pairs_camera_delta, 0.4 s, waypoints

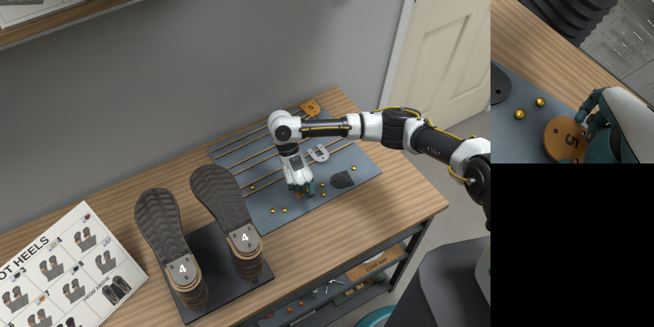R 172 74 1344, 7 59 81, 41 72 -56, 31, tips 15 15 111, 16 78 111, 6 45 63, -10 43 56, -22 42 51. Base. Camera 1956, -7 -59 -81

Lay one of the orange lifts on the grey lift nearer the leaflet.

position x=-61 y=-46 z=-37 rotation rx=+1.3 ry=+9.2 rz=+11.4 grip=-15 thumb thumb_x=+0 thumb_y=+7 thumb_z=-1 index index_x=+1 index_y=-6 index_z=-2 middle middle_x=+0 middle_y=+0 middle_z=+0 ring ring_x=+0 ring_y=+0 ring_z=-1 little little_x=+0 little_y=+0 little_z=+0 | base forward=+0 left=+0 turn_left=+0.0
